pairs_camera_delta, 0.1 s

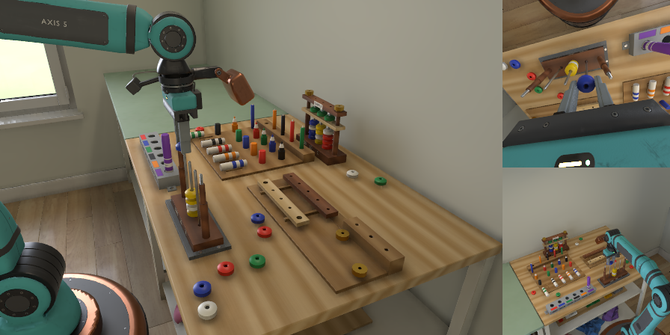R -147 -50 806, 1 89 45, -39 -41 82, 31. Base. Camera 1258, -1 -89 -45

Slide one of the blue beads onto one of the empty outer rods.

position x=+1 y=+6 z=+4 grip=-31 | base forward=+0 left=+0 turn_left=+0.0
